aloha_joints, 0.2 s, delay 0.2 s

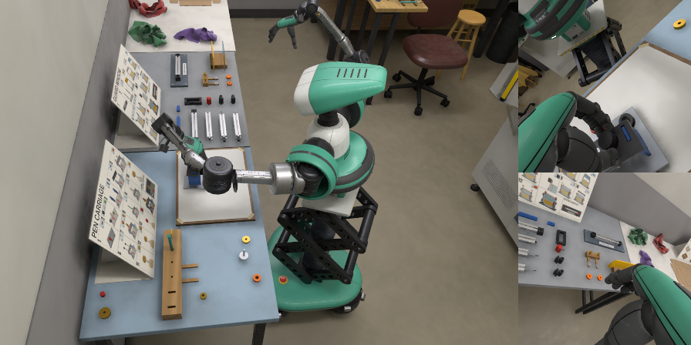R joints 126 93 -71 105 -87 98 -168, 404 -459 329, 0 1 -100, 100 0 0, 96, tips 15 -12 123, 21 106 124, 4 106 125, -13 107 122, -28 104 102. L joints 106 34 -98 66 127 -109 -121, 510 187 97, 0 0 -100, 93 38 0, 19, tips 14 -30 124, 24 -63 125, 6 -63 125, -10 -43 56, -22 -42 51. Torso joints 199. Base. Camera -90 1158 1286, 22 -64 -73, -92 -38 6
[1.853, 0.596, -1.711, 1.160, 2.223, -1.898, -2.120, 0.19, 0.014, -0.030, 0.124, 0.024, -0.063, 0.125, 0.006, -0.063, 0.125, -0.010, -0.043, 0.056, -0.022, -0.042, 0.051, 2.201, 1.627, -1.236, 1.833, -1.517, 1.704, -2.927, 1.00, 0.015, -0.012, 0.123, 0.021, 0.106, 0.124, 0.004, 0.106, 0.125, -0.013, 0.107, 0.122, -0.028, 0.104, 0.102, 0.199, 0.000, 0.000, 0.000]

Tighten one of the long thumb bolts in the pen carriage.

[1.872, 0.688, -1.729, 1.240, 2.291, -1.746, -1.902, 0.26, 0.014, -0.025, 0.124, 0.024, -0.066, 0.125, 0.006, -0.066, 0.126, -0.010, -0.043, 0.056, -0.021, -0.042, 0.051, 2.203, 1.626, -1.234, 1.834, -1.517, 1.707, -2.925, 1.00, 0.015, -0.012, 0.123, 0.021, 0.106, 0.124, 0.004, 0.106, 0.125, -0.013, 0.107, 0.122, -0.028, 0.104, 0.102, 0.198, 0.000, 0.000, 0.000]
